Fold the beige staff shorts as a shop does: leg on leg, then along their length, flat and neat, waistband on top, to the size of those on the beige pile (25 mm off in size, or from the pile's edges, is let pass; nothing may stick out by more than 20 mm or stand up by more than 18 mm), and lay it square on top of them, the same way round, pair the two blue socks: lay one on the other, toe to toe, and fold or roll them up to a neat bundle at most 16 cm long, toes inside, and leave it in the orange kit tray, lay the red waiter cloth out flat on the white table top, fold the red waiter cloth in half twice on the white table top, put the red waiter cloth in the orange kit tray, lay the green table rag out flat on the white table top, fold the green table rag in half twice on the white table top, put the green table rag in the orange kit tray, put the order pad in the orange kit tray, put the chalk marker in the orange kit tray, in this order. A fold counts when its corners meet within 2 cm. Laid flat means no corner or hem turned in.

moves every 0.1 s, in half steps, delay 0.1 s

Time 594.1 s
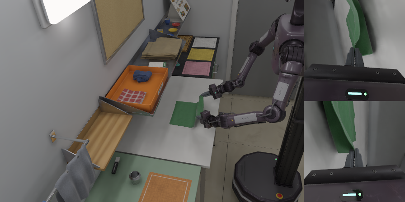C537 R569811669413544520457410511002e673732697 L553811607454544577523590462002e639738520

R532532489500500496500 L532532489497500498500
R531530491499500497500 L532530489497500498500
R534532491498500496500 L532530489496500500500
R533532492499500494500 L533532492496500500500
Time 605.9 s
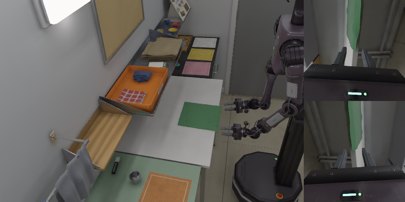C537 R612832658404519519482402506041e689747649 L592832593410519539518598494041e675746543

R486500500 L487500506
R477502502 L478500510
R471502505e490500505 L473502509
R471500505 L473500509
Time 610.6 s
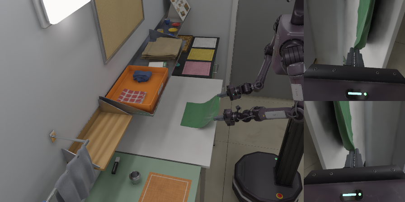C537 R597806661408535517466406511002e700737694 L578806598414535538534594489002e678741522

R489444503497500493500 L488444504497500493500
R489444503497500493500 L489444503497500493500
R489442503499500494500 L489444503500500493500
R489442503499500494500e494478529 L491442504500500493500
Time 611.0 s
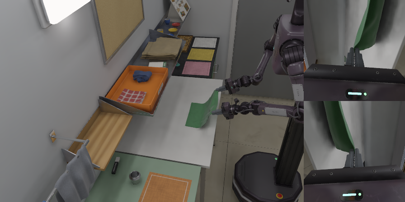C537 R594794662410541516461409512002e701732702 L575794599417541537539591487002e678739518

R489442503497500493500 L492442502499500494500
R492444502497500493500 L492444502497500493500
R492444502499500494500 L492444502497500493500
R494444501499500494500 L492442502499500494500
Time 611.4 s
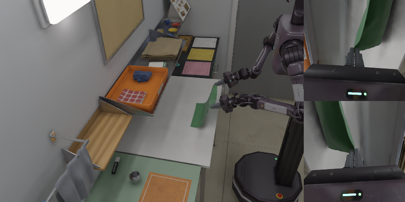C537 R592781663412545516456411514002e700727707 L573781600419546536544589486002e677738515

R494442501499500494500 L493442500499500494500
R496444500499500494500 L496444500499500494500
R496446500499500494500 L497446501
R497452501 L497450501499498497500
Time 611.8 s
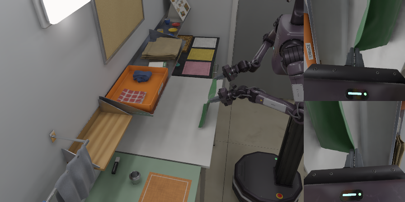C537 R590769663414549515453413515002e700723711 L571769600421550536548587485002e675738514

R497458501499500497500 L497458501498498496500
R500468500499500497500 L498468499499500497500
R501478498 L500480500
R502486497 L501488498
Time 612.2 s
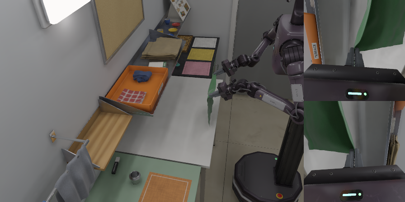C537 R589760664416552515450415515002e699720714 L570760600422552535550585485002e673739515

L503494499
hold
hold
R501500498498500499500 L501498498498500499500
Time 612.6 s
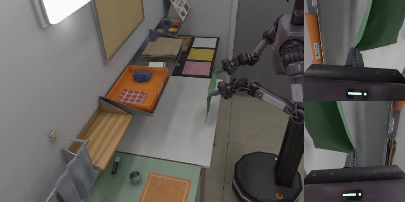C537 R589758664416552515450415515002e699720714 L570758600422552535550585485002e673739515

R500504500 L498502499
R497508501 L496508500501500498500
R492516502501500498500 L492518502501500498500
R485522502499500497500 L486524503499500497500
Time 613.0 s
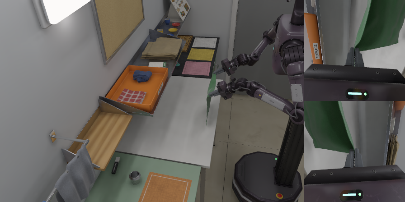C537 R589759664416552514450415516002e699720714 L569759601422552535550585485002e672739516

R478526505499500497500 L480526506499500497500
R474528508498500496500e485504498 L474528508499500497500
R471528508498500496500e482504496 L471530508498500496500
R470526507 L469528509498500496500
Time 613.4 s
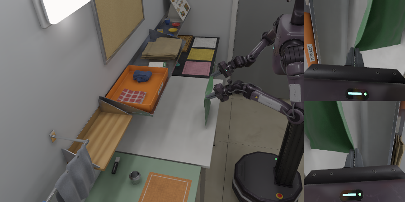C537 R584765665417554514448416516002e697721713 L564765602423554535552584484002e669741519

R470526507499500497500 L470526507500500496500
R470526507500500496500 L470524507500500496500
R471526508499500494500 L470526507e479512527
R471526508 L471526508499500497500e479510530
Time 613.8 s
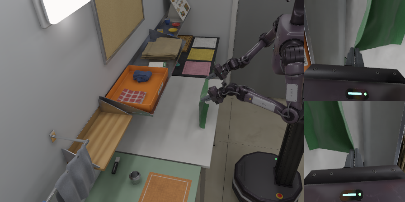C537 R576772668419556514446418517002e693724711 L557771604425557534554582484002e664743523

R470526510499498497500 L471526508498500496500
R469526509499498497500 L470526510498500496500
R471528508498500496500 L471528508500500496500
R470526507498500496500 L470528507500500496500
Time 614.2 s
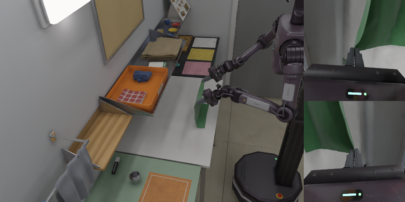C537 R569778670420559513444419517002e689726708 L550778607426559533556581483002e659745529

R470524507500500496500 L470526507498502496500
R471526508500500496500 L470526507498500496500
R471526508499500494500 L471526508499500494500
R470526510499500494500 L470526510
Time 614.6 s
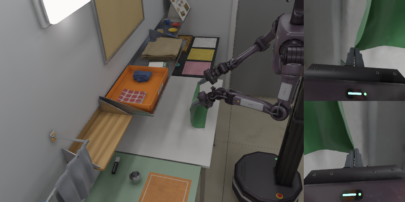C537 R562784672422561513441421518002e684729704 L543784609428561533559579482002e653745534

R469526509499500494500 L469526509499500494500
R470524507498500496500 L470526507499500494500
R474522508498500496500 L474522508499500494500
R477520507499500494500 L478518505
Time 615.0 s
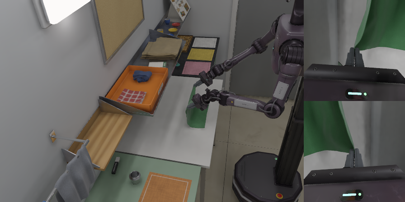C537 R555790674424564512438424519002e678730700 L535791611431564533562576481002e646745539

R485512505 L486512503499500497500
R494506501 L492506502
R500500500 L498502499
R501498498
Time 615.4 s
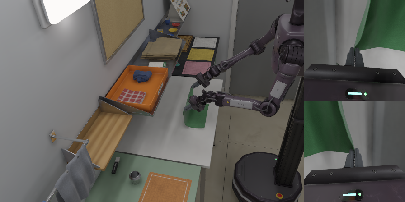C537 R551794675426566511436425520002e674731698 L531794612432566532563575481002e642744542

hold
hold
hold
hold
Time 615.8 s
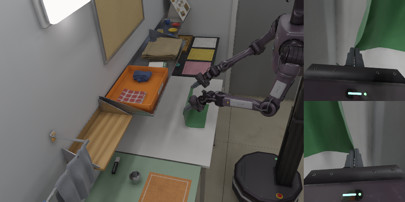C537 R551794675426566511437425519002e674731698 L531794612432566532563575481002e642744542

hold
L501498498
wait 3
R503502499 L503502499498500499500
R504508500499500497500 L506508499499500497500
R510516499 L510514499499500497500
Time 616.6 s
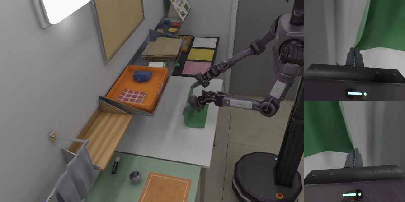C537 R551794675426566511437425519002e674731698 L531794612432566532564575480002e642744542

R517520499499500497500 L515520498499500497500
R525520497499500497500 L525522497499500497500
R531518496498500496500 L534520495499500497500
R535522493 L535520493499500497500
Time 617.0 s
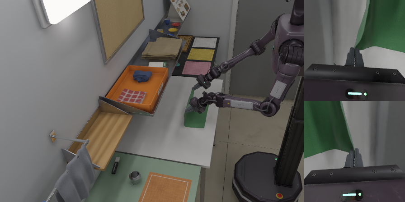C537 R554799675427568511435427520002e675732697 L534799612434568532565573480002e644745542

R534522495 L532522494e519504500
R532524494 L531524496
R529524495 L531524496
R529526495 L529526495
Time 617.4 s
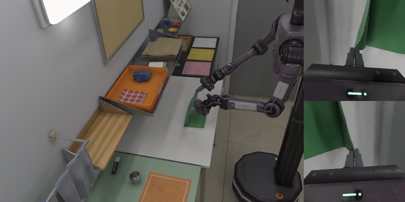C537 R561804674428568510434428521002e680733698 L541804611434569531566572480002e648746541

R529526495 L529528495
R529528495 L528528494
R528528494502500501500 L526526495
R522526495 L525526494501500503500
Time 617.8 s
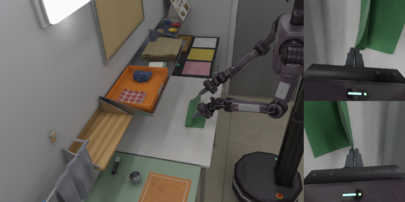C537 R567810673428569510434428520002e683734698 L547810610434569531566572480002e652746539

R519522495 L519522495
R514516497 L514516497
R508508498502500501500 L508510498
R504502498 L506504499
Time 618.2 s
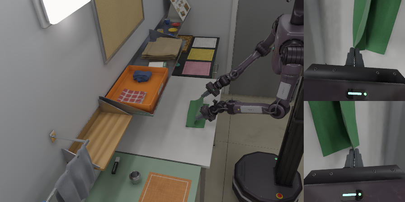C537 R571815672428568511434427520002e684735697 L551815609433568532565573480002e654746539

hold
hold
R503498499 L501498498
hold
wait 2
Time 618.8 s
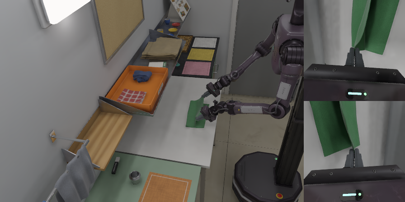C537 R571816672427568511435427519002e684735696 L551816609433568532565573480002e655746539

hold
R498494499 L498494499
R496488500 L496488500
R489478503498500499500 L487478502
R483470504 L482472503
R476464504 L476466504499500497500
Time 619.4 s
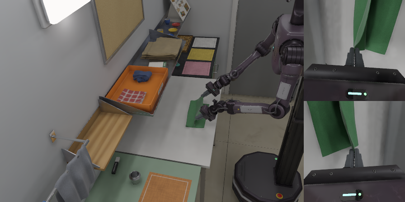C537 R570813673427568511435427520002e684734697 L550813609433568532565573480002e654746539

R475462503499500497500 L472460504
R472460504 L469458504499500497500
R470460503 L469460504
R470458503 L466458505
